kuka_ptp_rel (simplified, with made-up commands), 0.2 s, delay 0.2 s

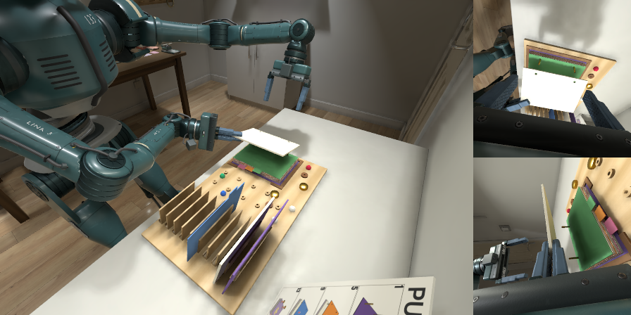R joints 56 -6 -107 90 -25 -84 -4, 443 171 124, 94 30 -17, -8 -29 -96, 4. L joints 75 46 -66 62 97 -98 90, 545 317 192, -11 -36 -92, 96 -28 -1, 110. Torso joints 387. Base. Camera 664 -380 522, -30 72 -63, 93 37 -2

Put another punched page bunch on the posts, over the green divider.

R: PTP_REL {A1 -1.24, A2 -0.42, A3 -0.61, A4 -2.20, A5 -2.25, A6 0.57, A7 3.08}
R: GRIP(0.1)
